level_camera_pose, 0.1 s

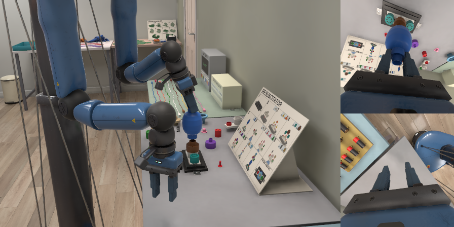R -31 513 814, 0 100 0, -91 0 42, 40. L 71 398 1210, 33 94 7, -21 0 98, 32. Base. Camera 623, -1 33 94, 100 3 0
R492628454500600500409500542040 L518600552533594507479500598032 B500500500

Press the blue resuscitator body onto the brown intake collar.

L518600552533594507479500598027
